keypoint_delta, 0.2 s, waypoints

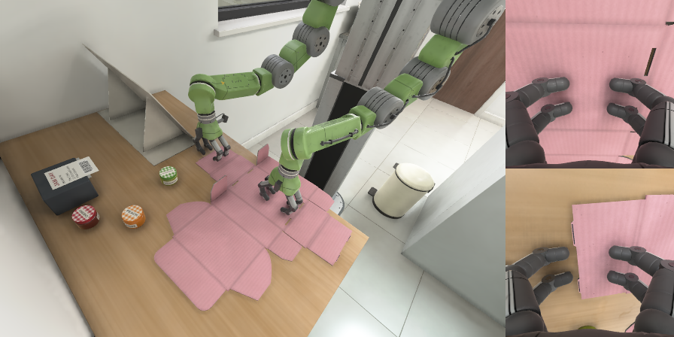R -80 616 646, 14 98 -12, 76 -18 -62, 46, tips 19 -31 130, 18 31 131, -18 31 131, -18 -31 130. L 153 618 452, -1 100 0, 77 1 -64, 46, tips 19 30 131, 18 -32 131, -18 -31 131, -18 31 131. Base. Camera 619, 8 72 69, 99 -11 0

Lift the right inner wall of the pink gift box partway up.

R507503492504500498497502503t500500501i500500500m500500500r500500500 L503517501505500500498501505t500501502i500498504m500500500r500497502 B500500500
